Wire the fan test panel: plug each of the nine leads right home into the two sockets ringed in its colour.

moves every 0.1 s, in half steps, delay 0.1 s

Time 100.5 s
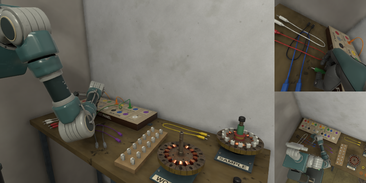C515 R425599485492600496451500587012t517528606i517566608m506543574r490540566l479539560e445562387

R504514502
hold
R500504500
hold
hold
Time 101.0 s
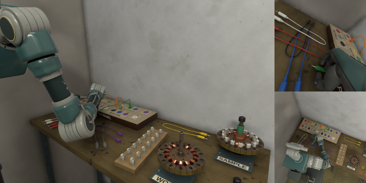C515 R426601486493600497451499587012t517528606i517566608m506543574r490540566l479539559e445562387

R500502502t500504500i501495500
R502502502
Rt500504500i501494500
Ri500494500
Rt500502500i500495500
Rt500502500i500494500
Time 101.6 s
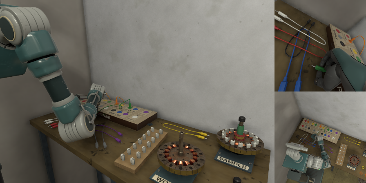C515 R426601486493600497451499587004t517532607i518559608m506543574r490540566l479539559e445562387

Rt500500499i500499499
Rt501501499i501497498m500500499r500501499l500501500
Rt501503498i501497497m500500497r500500497l500500498
Rl500500497
Rt500504498i501496498m500500497r500500497l500500497
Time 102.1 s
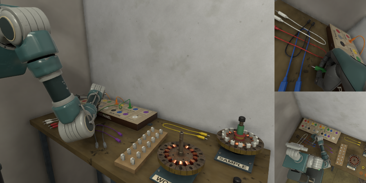C515 R426601486493600497451499587002t518533606i519556608m507543572r490540564l479539558e445562387

R500494500m500500497r500500497l500500498
R500486500m500500497r500500497l500501498
R500480500t500502499m500500497r500500497l500501498
R496480500t500501500i500497499m500500497r500501498
R496478500m500501499
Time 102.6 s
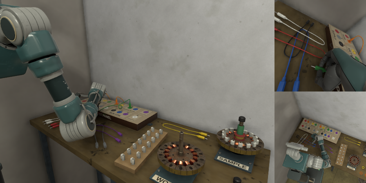C515 R426599486493600496451500587001t518534606i519557608m507544567r490540560l479540554e446561387

R496476500r499502500
R498474498t500501499m500500501l500500501
R498476498
hold
hold
